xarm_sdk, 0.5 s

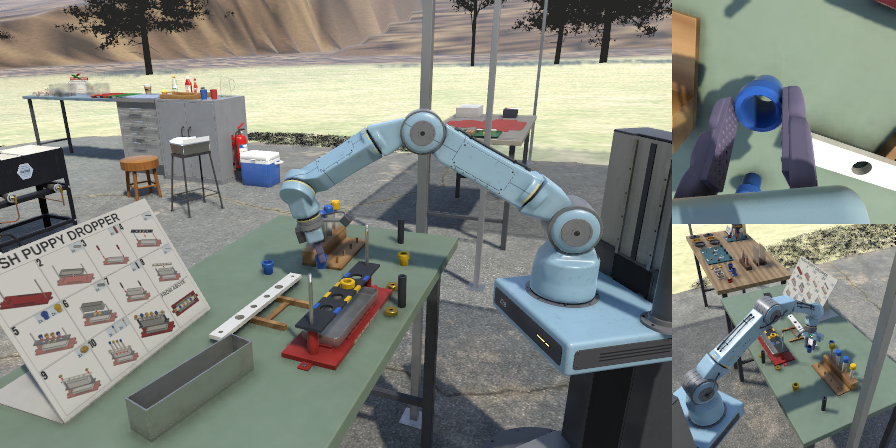R 616 -210 72, -26 1 -97, 7 100 -1, 32. Camera 798 1012 596, -17 -93 -33, -98 19 -2
arm.set_servo_cartesian([616.1, -209.9, 72.4, -179.5, -15.2, 175.8])
arm.set_gripper_position(378)

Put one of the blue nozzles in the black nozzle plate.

arm.set_servo_cartesian([586.9, -124.1, 131.4, -179.9, -15.2, 191.1])
arm.set_gripper_position(263)
